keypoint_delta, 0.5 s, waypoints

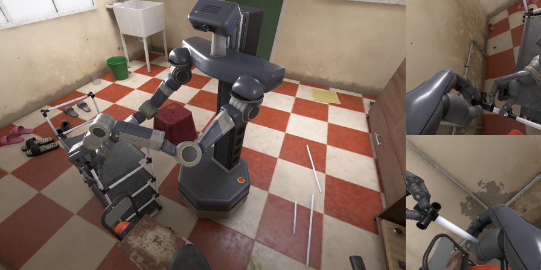R -460 746 528, 65 3 -76, -76 2 -65, 7, tips 15 35 124, 22 57 125, 7 57 125, -11 43 56, -22 42 51. L -453 631 524, -5 100 -2, 100 6 4, 6, tips 16 -35 124, 24 -57 125, 5 -55 125, -10 -43 56, -22 -42 51. Base. Camera 1392, 1 67 74, 100 -1 0

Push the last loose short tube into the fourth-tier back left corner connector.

R500501500494500496505500505t500522492i499488495m498490495r500500500l501499501 L500503500493501500506501501t503476491i497515494m500508496r500500500l500500500 B500500500
